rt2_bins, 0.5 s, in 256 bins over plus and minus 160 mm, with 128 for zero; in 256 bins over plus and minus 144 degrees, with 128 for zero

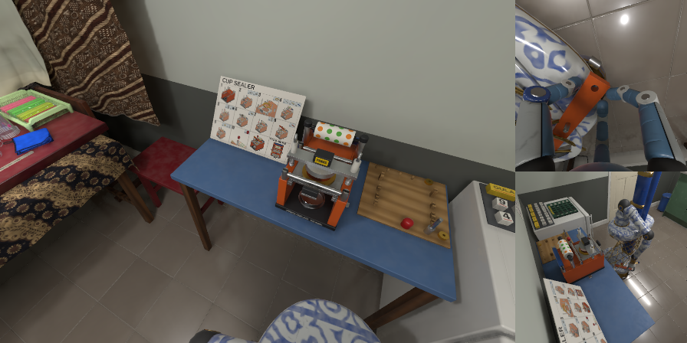R 62 257 279, 0 0 -100, 79 61 0, 32, tips 0 -41 147, 11 11 142, -13 10 141. Base. Camera 16 176 1479, 66 21 -72, 31 -95 0

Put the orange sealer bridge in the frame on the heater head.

0 128 128 128 128 128 128 129 128 125 128 147 135 131 110 136 132 128 128 128
